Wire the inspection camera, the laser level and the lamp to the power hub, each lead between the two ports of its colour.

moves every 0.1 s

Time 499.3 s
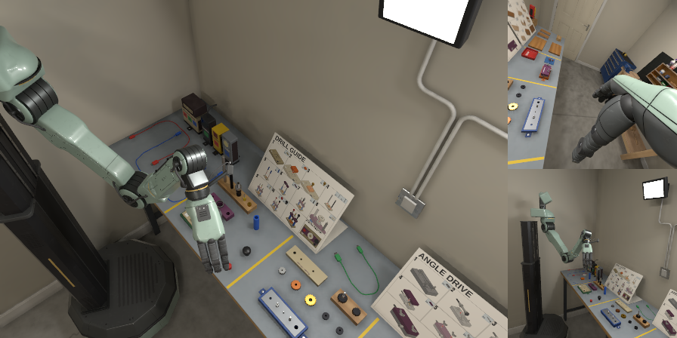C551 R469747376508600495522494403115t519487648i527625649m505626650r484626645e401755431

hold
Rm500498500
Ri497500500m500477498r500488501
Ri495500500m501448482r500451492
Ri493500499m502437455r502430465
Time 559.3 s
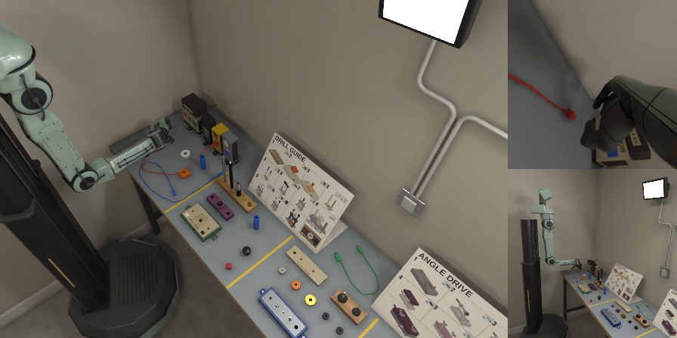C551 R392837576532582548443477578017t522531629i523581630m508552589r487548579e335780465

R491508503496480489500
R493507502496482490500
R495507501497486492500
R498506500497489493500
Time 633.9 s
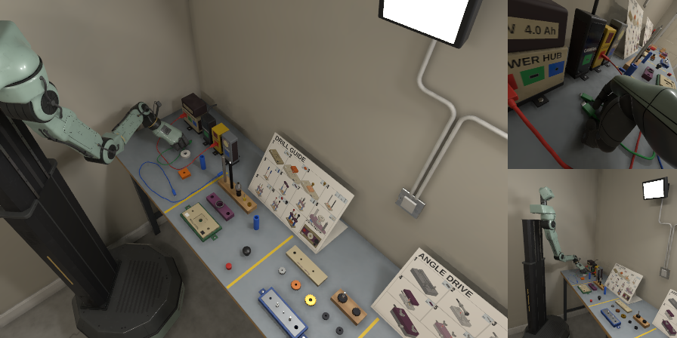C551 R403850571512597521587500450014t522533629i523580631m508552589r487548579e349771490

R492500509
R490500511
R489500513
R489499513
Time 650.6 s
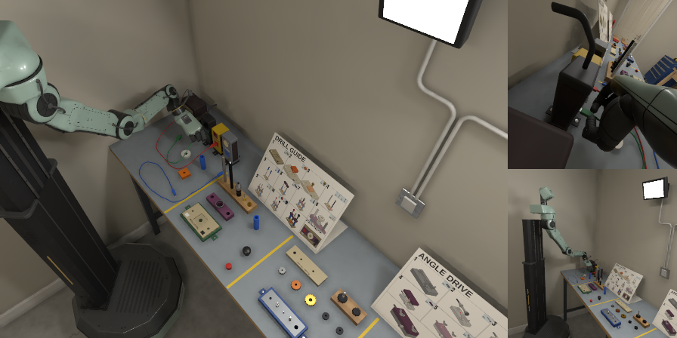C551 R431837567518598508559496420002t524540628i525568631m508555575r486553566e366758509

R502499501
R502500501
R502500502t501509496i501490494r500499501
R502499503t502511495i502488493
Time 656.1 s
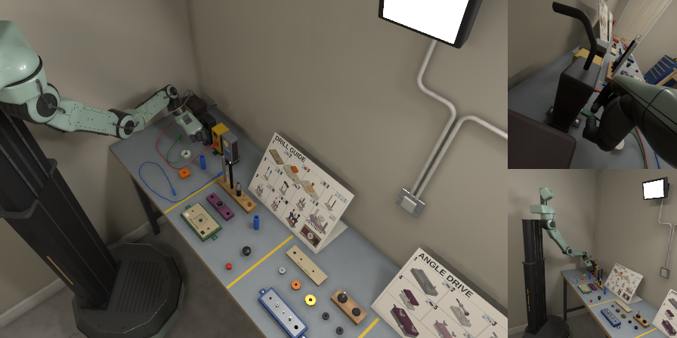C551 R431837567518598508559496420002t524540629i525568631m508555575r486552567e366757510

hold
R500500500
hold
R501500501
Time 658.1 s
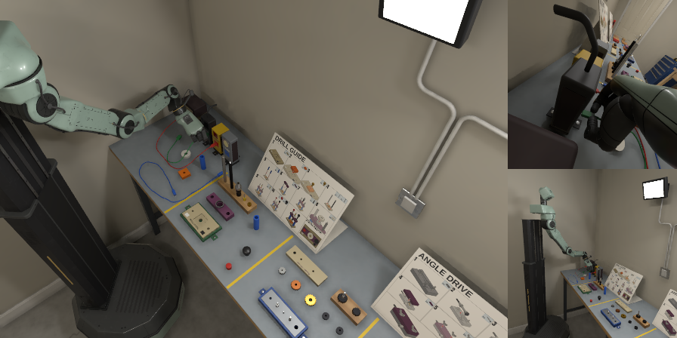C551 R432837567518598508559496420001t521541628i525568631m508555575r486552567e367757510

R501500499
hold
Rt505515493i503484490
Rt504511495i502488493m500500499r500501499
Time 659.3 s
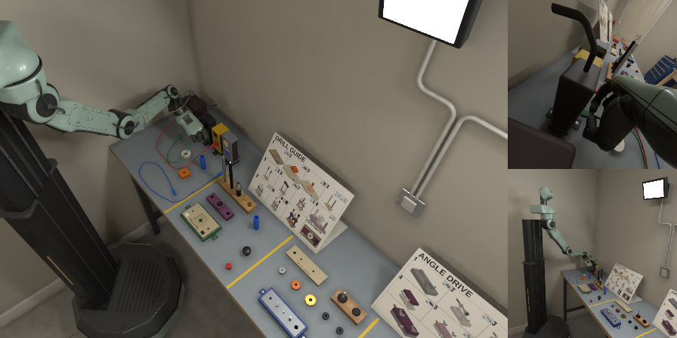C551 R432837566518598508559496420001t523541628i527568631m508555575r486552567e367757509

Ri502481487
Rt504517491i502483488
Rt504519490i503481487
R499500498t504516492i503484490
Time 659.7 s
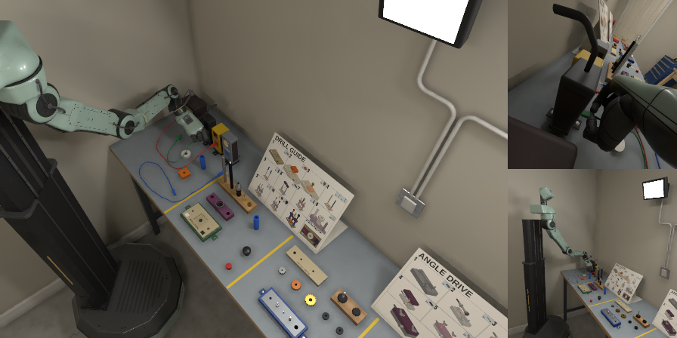C551 R432837567518598508559496420001t523540629i525568631m508555575r486552567e367757510

R498500498501500499500t503513494i502487492r500501499
R497501498503500496500t502509496i501491495m500500499
R496500498505500493500
R495500497507500492500i502491494
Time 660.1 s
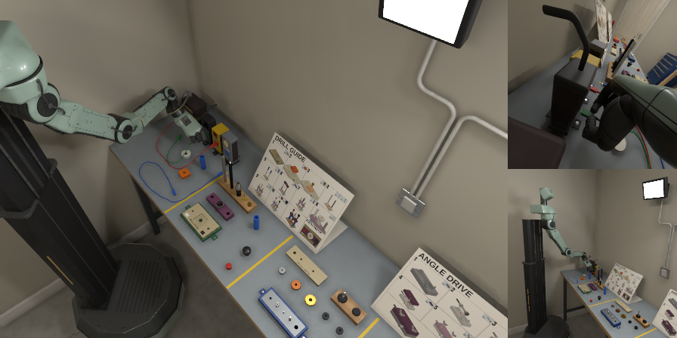C551 R431837566523597512559496420002t524540629i524568631m508555575r486553566e364761505

R496500497507501491500t501510495m500500501r500499501
R497501497507501491500t501511495i502490494
R497501498506500493500t502512494i502489493
R497501498505500494500t501513494i502488493
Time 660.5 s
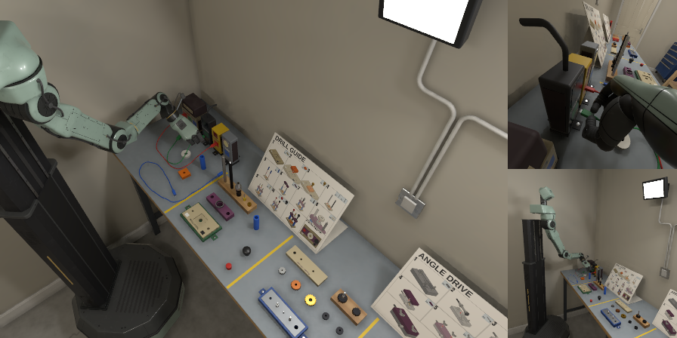C551 R430837566535591521558497419002t524540629i525568631m508555576r486552567e359766498

R498500499504500495500
R499500499502500497500
R499500499501500498500
Rt501509496i502491495
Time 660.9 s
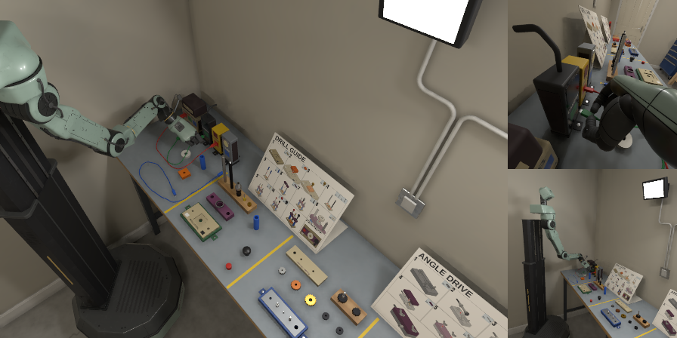C551 R430836565540588525558497419002t524540629i525568631m508555576r486552567e357768496

Ri502492495
Ri501492495
hold
hold
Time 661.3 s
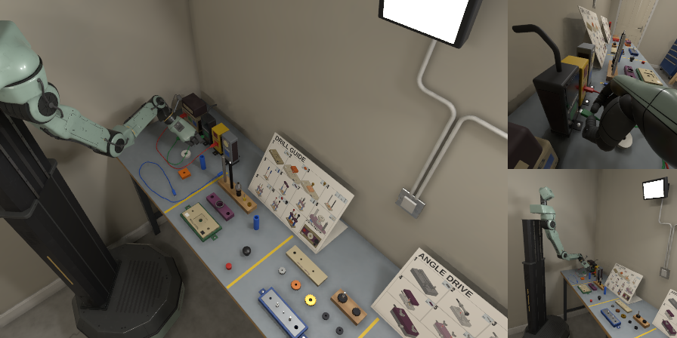C551 R430836565540588525558497419002t524540629i524568631m508555576r486552567e357768496

hold
R501501501500499500500
R502501503500497500500t500507497i501494497
R503501503t500506497
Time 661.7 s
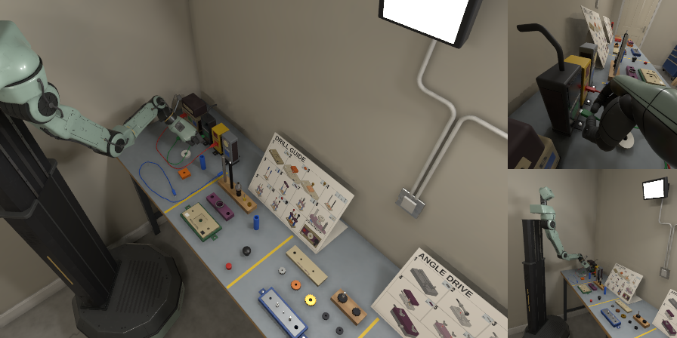C551 R430837566539588526560497420002t524540629i524568631m508555576r486552567e357768496

R503501503500499500500t500505497i501495497
R503500503t501504498
R502500502i501496497
R502500501i501496498
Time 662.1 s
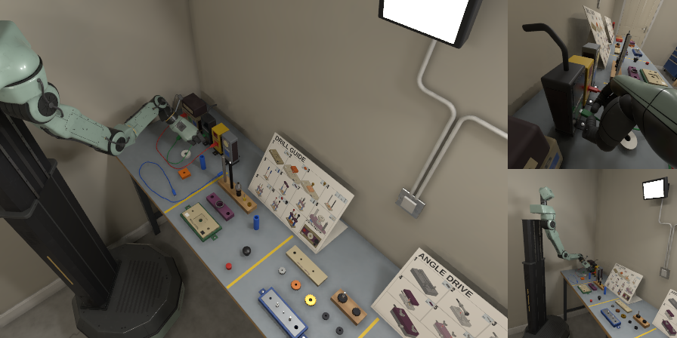C551 R432837567539588526561497420002t524540628i525568630m508555576r486552567e358767497

R502500501
R502500502
Rt500504498
R502500502t500505498i500495497
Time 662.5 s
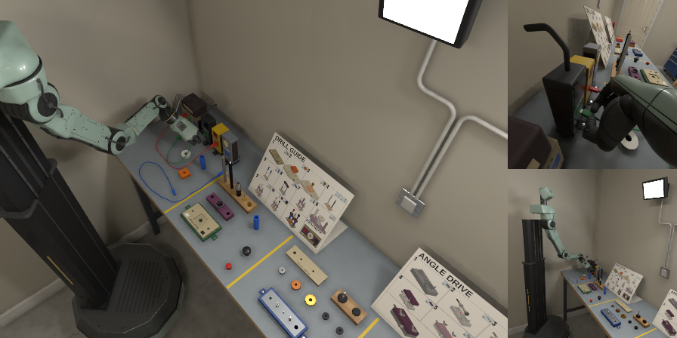C551 R432837568539588526561497420002t524540628i525568631m508555576r486552567e358767498

Rt501506498i501494497
Rt501507497
Rt501508497i501493496
Ri501492496
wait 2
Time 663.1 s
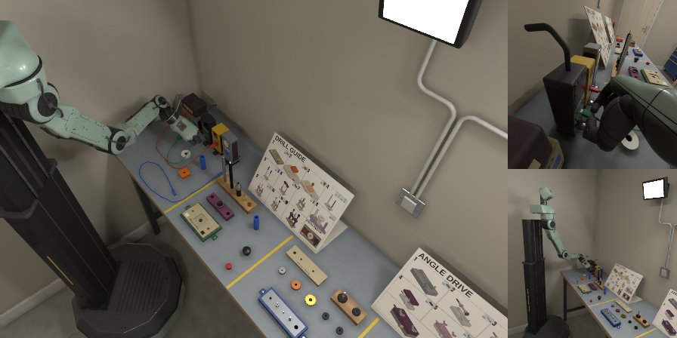C551 R432837568539588526561497420002t523540628i524568631m508555576r486552567e359766498

R500499500
R499499499
R499499499500499501500
R498499498500497501500
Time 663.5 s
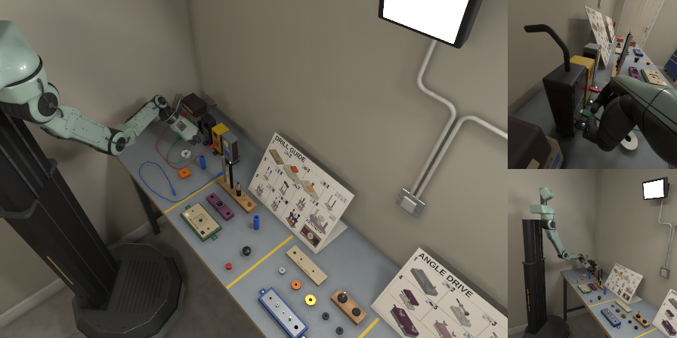C551 R432837568538588527562497421002t524540629i524568631m508555576r486552567e358767497

R499499499500497500500
R500499499500498500500
R501499501500498500500
R501500501
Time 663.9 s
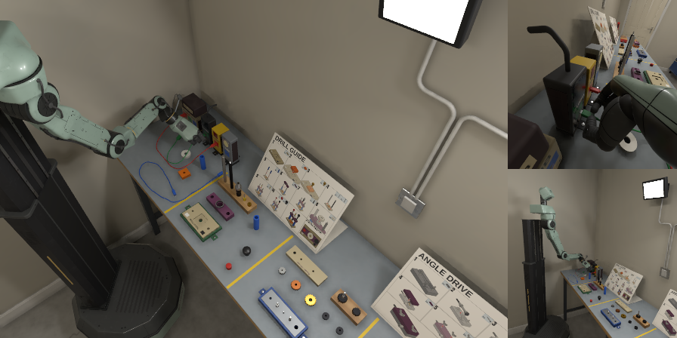C551 R432836568537589528564497423002t524540629i524568631m508555576r486552567e358768495

R502500501
R502500502
hold
R502499502
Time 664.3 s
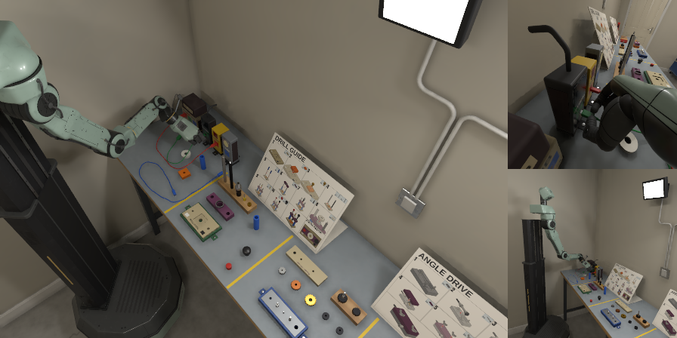C551 R432837568537589528564497423002t523540629i524568631m508555576r486552567e358768495

hold
hold
hold
Rt502513493i503487492m500499501r500500501
Rt503519490i504482489
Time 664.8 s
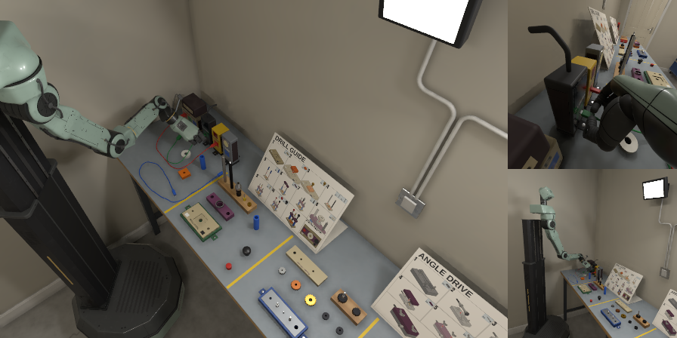C551 R432836568537589528564497423001t523540628i526568631m508554576r486552568e358768495

R501499501
R501498501t503521489i503480488r500500499
Rm500500499
R502499501
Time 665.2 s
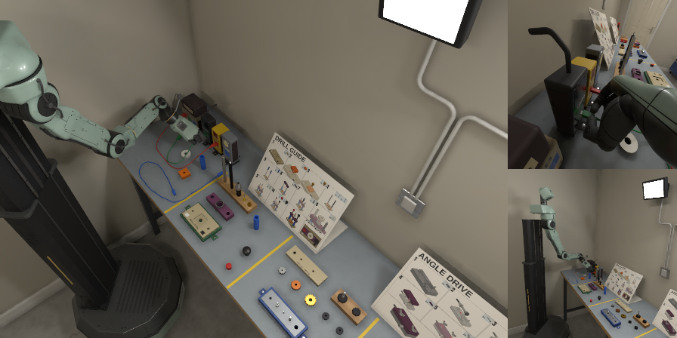C551 R432836568537588528564497423001t522540629i525568631m508554576r486552567e358768495

hold
hold
hold
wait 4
R501500501t503518490i503483489
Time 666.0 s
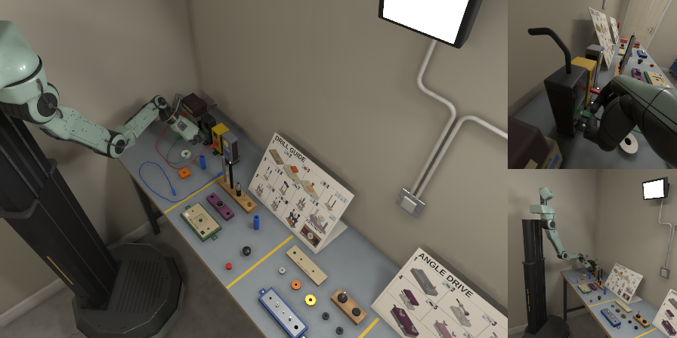C551 R432836568537588528564497423001t522540629i525568631m508554576r486552567e358768495

Rt503516492i503485491
R500499501t503514493i502486492
R499499500t503513493i502487492
Rt503511495i502489494m500501500
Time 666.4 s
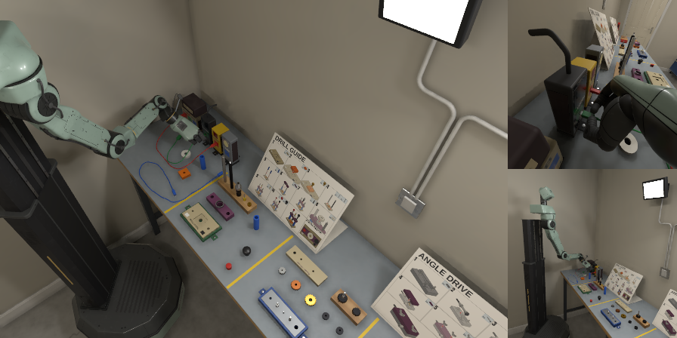C551 R432836568537588528564497423001t522540629i524568632m508554576r486552567e358768495

R499500499t502507497i501492496
Rt502505498i501494497
Ri501495497
hold
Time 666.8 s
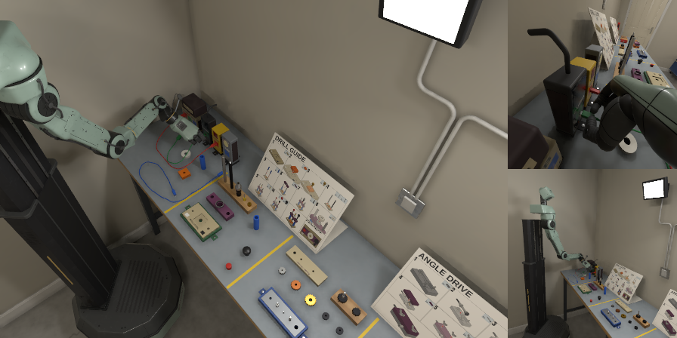C551 R432836567537588528564497423002t523540629i524568631m508554576r486552567e358768494

hold
hold
R500501499
R501501498
hold
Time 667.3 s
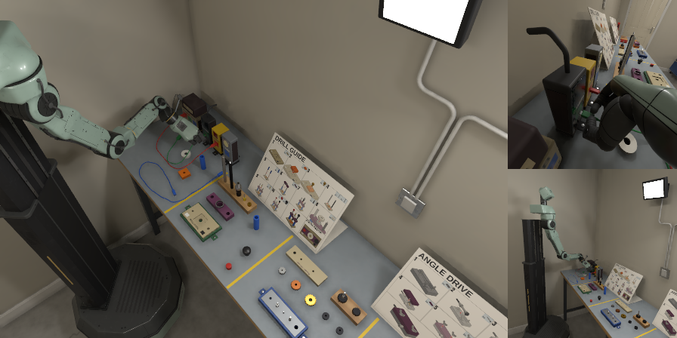C551 R432836567537588528564497423002t523540629i524567631m508554576r486552567e358768494

hold
R501500501
hold
R502500501
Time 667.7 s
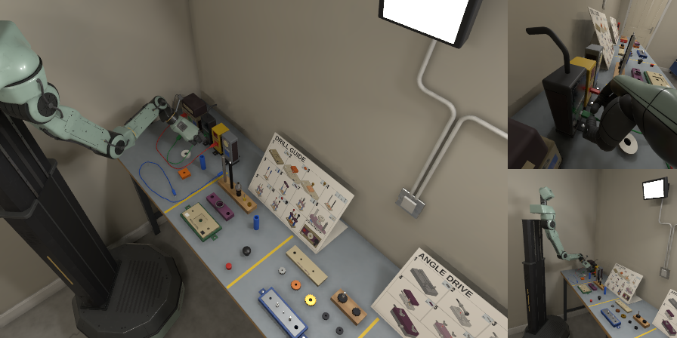C551 R432836567537588528564497423002t523540629i524567631m508554576r486552567e358768494

R502500502t501507497i501494497
R502499502t501508496i501493496
Rt501509496i501492496
Rt502510495i502491495
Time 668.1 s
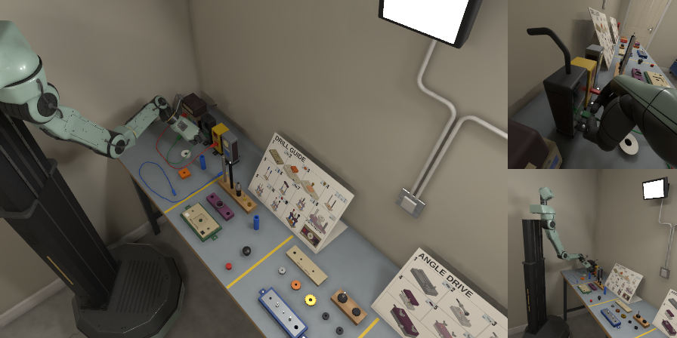C551 R433836567537588528564497423002t523540629i524568631m508554576r486552567e358768495

Rt502511495i502490495
R501500502
hold
hold
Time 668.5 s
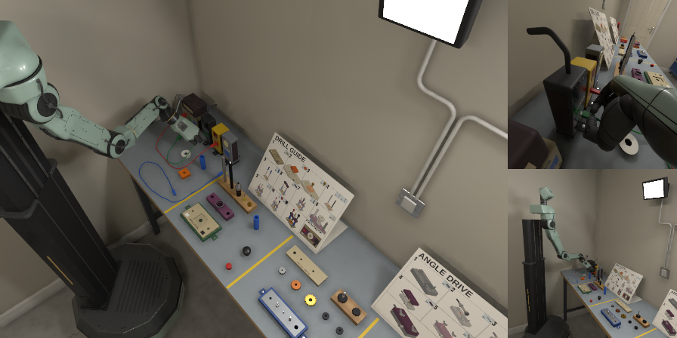C551 R433836567537588528564497423001t523540629i525568632m508554576r486552567e358768495

Rt502513494i502488493
Rt503519490i504482489m500499501r500500501
R502499502t503521488i504481487
R502499503t503522488i504480487
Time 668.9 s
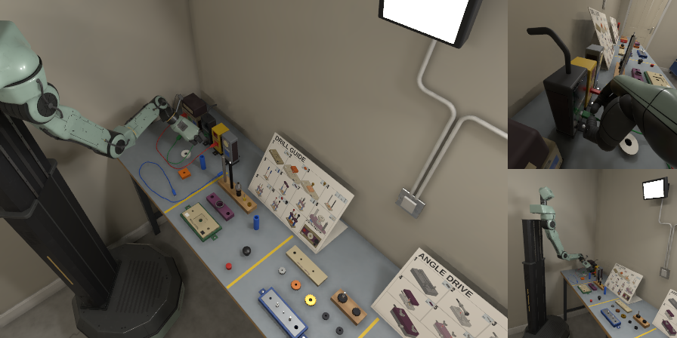C551 R433836567537589528564497423001t523540629i524568632m508554576r486552568e358768495

Rm500500499
R502499504i504479487r500500499
hold
R502498505
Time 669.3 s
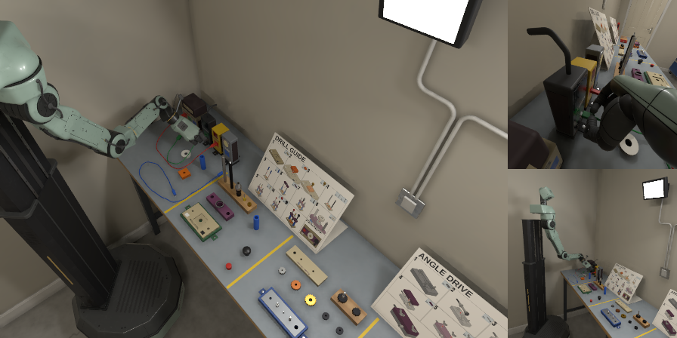C551 R433836567537589528564497423001t522541629i524568632m508554575r486552567e358768495

hold
R503499505
hold
hold
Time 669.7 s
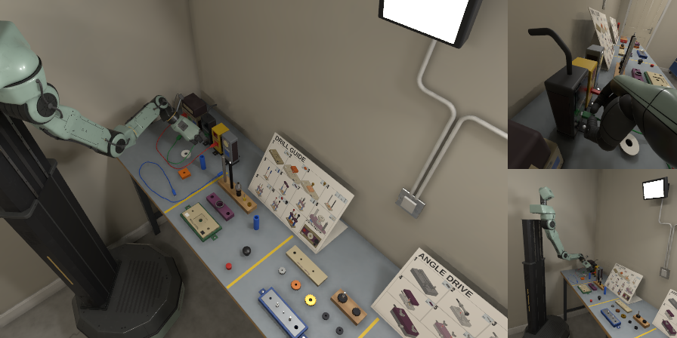C551 R433836568537589528564497423001t521541629i524568632m508554575r486552567e358768496

hold
hold
hold
R502498505500501500500
R502498505500503500500
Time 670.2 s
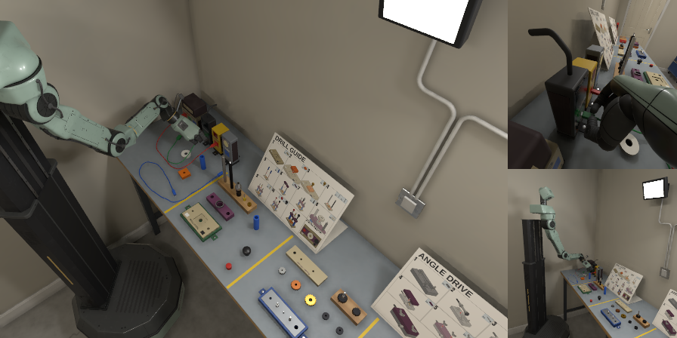C551 R433836568538589527563497422001t521541629i524568632m508554575r486552567e359767496

R501498505501504500500
R501498506500504500500
R502498506500504500500
R502498506501503499500
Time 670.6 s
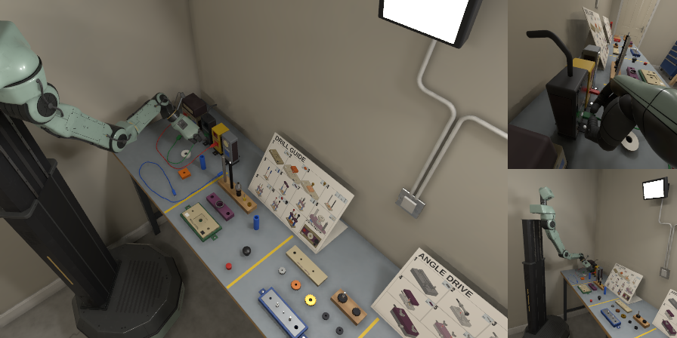C551 R433835568539589525558497419000t520542629i524568633m508554575r486552567e360765500

hold
R503499505500501500500
R504499506
hold
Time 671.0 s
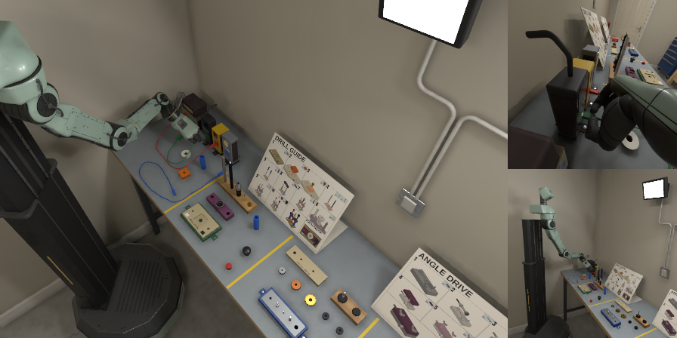C551 R433835568540588524557497418000t520542629i524569633m508554575r486552567e360764501

Rt507521488i505478485
hold
hold
hold
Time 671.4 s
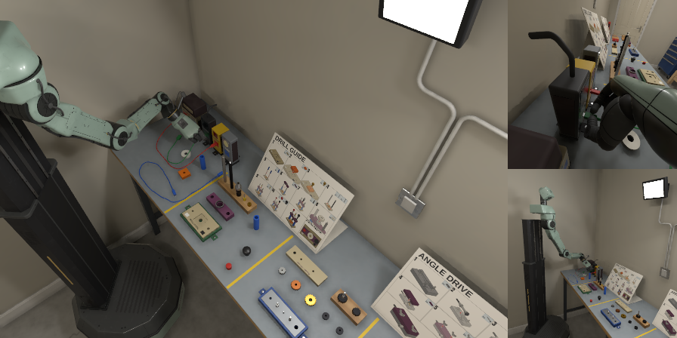C551 R434835569540588524557497418000t522542629i524568633m508554575r486552567e360764502

hold
hold
hold
hold
Rt504519490i505480487
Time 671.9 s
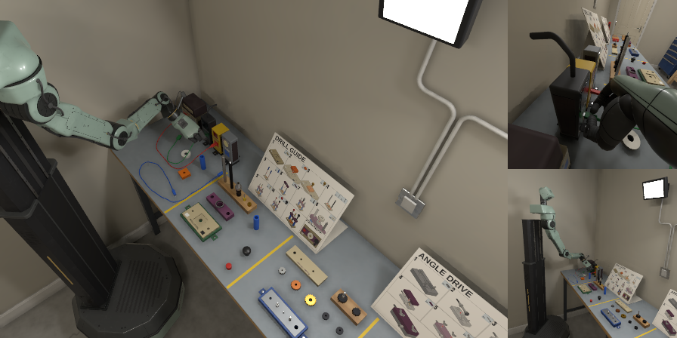C551 R434835569540588524557497418000t523542629i524568633m508554575r486552567e360764502

R501499501t502509496i502490495
Rt500499500i500499500
R500501501i500501500
R499503499501500501500t500499500
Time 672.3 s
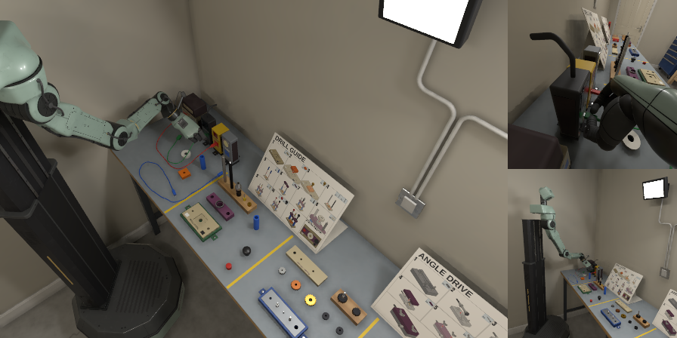C551 R434835569540588524557497418001t523541629i524568633m508554575r486552567e360764502

R497506497t500498500i500502500
R497507496501500501500t500497500i500503500
R497506497t500495500i499506499m500499502r500499502
R498504498501500500500t500495500i499507499m500499507r500498506
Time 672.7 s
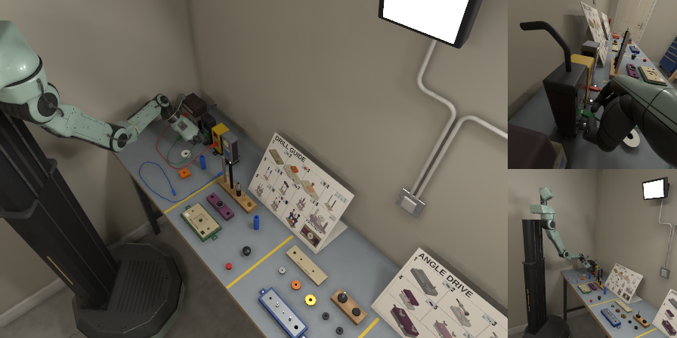C551 R433838568539589526557499418006t523538629i524572632m508553576r486551568e360765500

R499503498501500500500t500497500i500505499m500498509r500497508
Rt500500499i500502499m500499508r500498508
R500501499i500500499m500500507r500499506
Rt500501500r500500504
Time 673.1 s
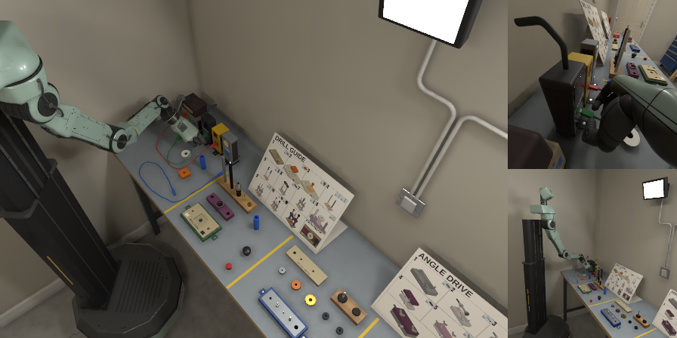C551 R432839568539588526557500418009t522536628i524577631m508551587r487548577e359766499

Rm500501503
hold
R500501500501499499500
R500503499502498498500
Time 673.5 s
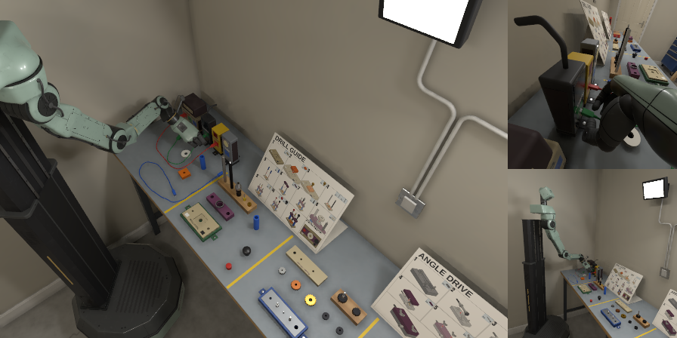C551 R432839568539588528558500418009t522536629i523577631m508552589r487548579e359766499

R500504499503498497500
R500503500503498497500
R500502499502499497500
R501502499502499498500
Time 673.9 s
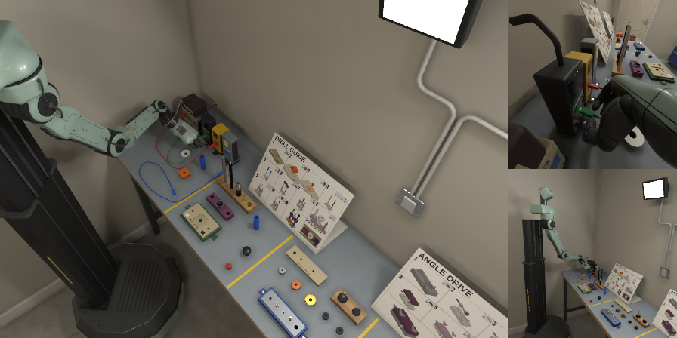C551 R433840568542585532560500420009t522536629i523577631m508552589r487548579e358767496

R501502500501499498500
hold
hold
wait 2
R499499500t500503500i501496500
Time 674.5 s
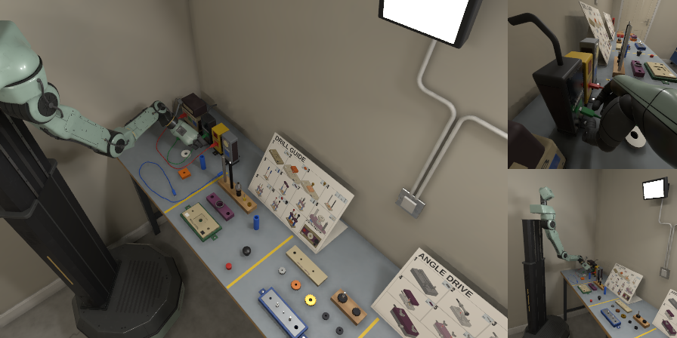C551 R433841568543584532560500420009t522536629i523577631m508552589r487548579e358768495

Rt500504500i501495500
Ri501495500
R500499500t500502500i500495500
Rt500502500i500495500
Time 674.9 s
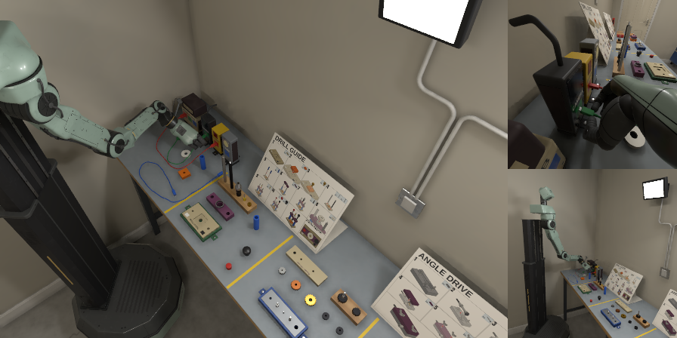C551 R433840568543584532560500420002t522540629i524570631m508552589r487548579e357768495

Rt500498499i500499499
Rt500505496i501493495m500500498r500500499
Rt502513493i503487492m500500496r500500496
Rt502519491i503483490
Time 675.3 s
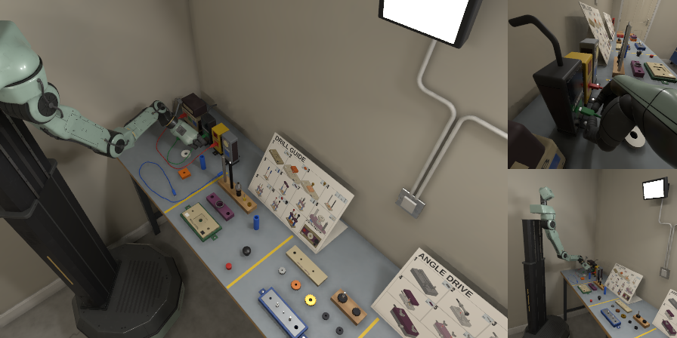C551 R433840568543584532560500420000t523541627i526568629m508552586r487548577e357768495

Ri503484491m500500496r500500496
Rt502518491i502482490m500500496r500500497
Rt502517492m500500496r500500497
Rm500500496r500501497
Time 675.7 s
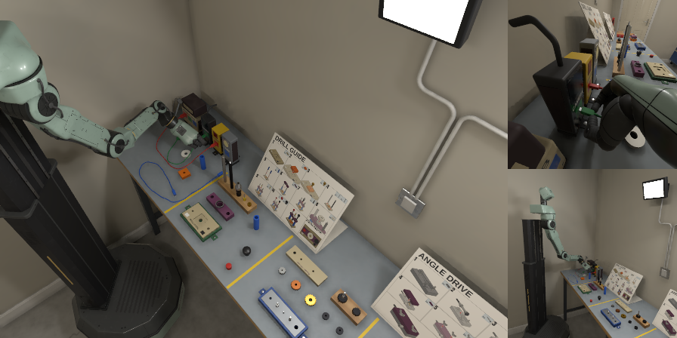C551 R433840568543584532560500420000t522542627i525568630m508553581r487548573e357768495

Rt503517491m500500496r500501497
hold
R500499500500500501500m500501497r500501497
R500499501498500502500
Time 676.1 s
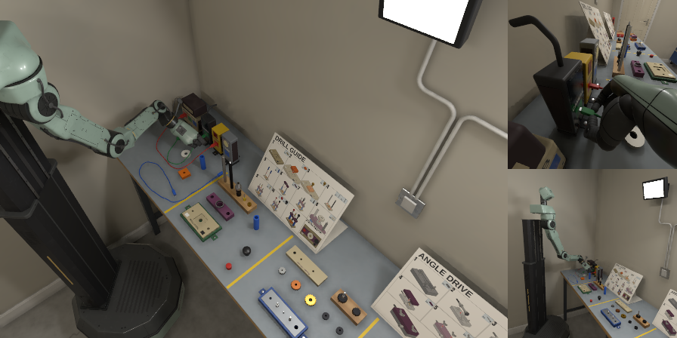C551 R433840568543585532560500420000t522542627i525568630m508553577r486550569e357768495

R501498501496501505500
R501496501495502507500m500501499r500502499
R501495502494502507500
R501495502494502507500
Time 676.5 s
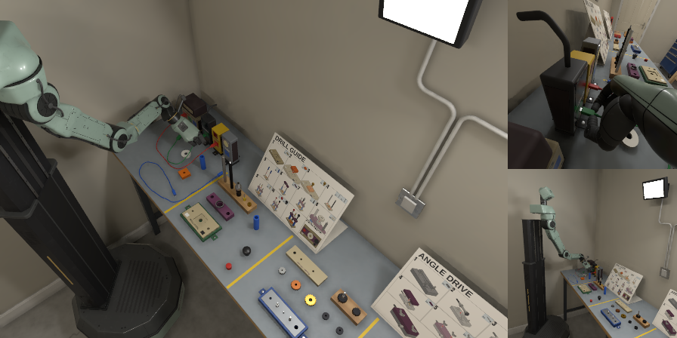C551 R432839567535591524558499418000t522542627i525568630m508554576r486552568e360765500

R502496503495502507500
R502497503496501505500
R503498504497500503500
R504498504499500501500
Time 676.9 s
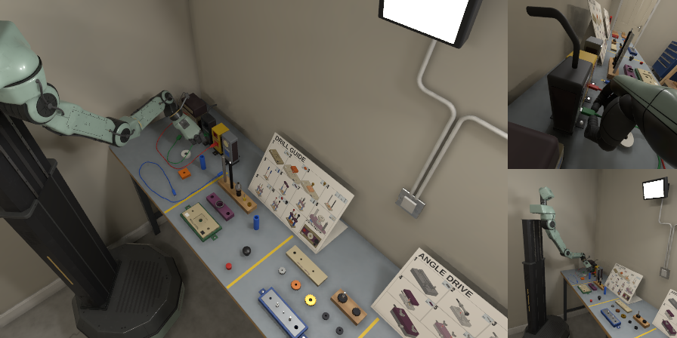C551 R432838568529594519557499418000t521542627i525568630m508554576r486552567e363762504

R504498505
R505499506
R506499507
R506499508
